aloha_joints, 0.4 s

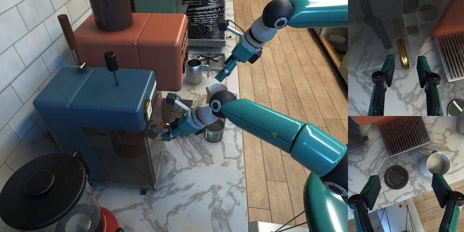R joints -9 9 83 -35 64 31, 543 -298 1194, 48 -16 -86, -31 -95 0, 80. L joints -34 60 49 -41 44 36, 704 -127 1066, 67 -17 -72, -24 -97 0, 36. Torso joints 530. Camera 589 367 1639, 14 -69 -71, -99 -15 -4
[-0.598, 1.050, 0.853, -0.709, 0.771, 0.626, 0.38, -0.157, 0.160, 1.456, -0.608, 1.114, 0.537, 0.84, 0.530]

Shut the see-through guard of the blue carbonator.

[-0.621, 0.910, 1.068, -0.772, 0.730, 0.724, 0.38, -0.157, 0.160, 1.456, -0.608, 1.114, 0.537, 0.84, 0.530]
